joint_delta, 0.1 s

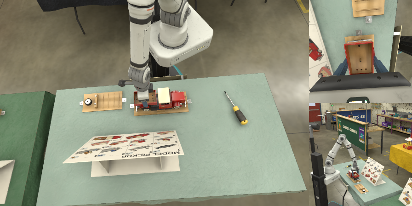R joints 53 25 135 0 19 -118, 283 -294 91, 1 -1 -100, -91 42 -1, 72. Torso joints 531. Base. Camera 658 -393 892, -37 14 -92, 48 88 -6

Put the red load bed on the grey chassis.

R494502503500495506497 B500500500
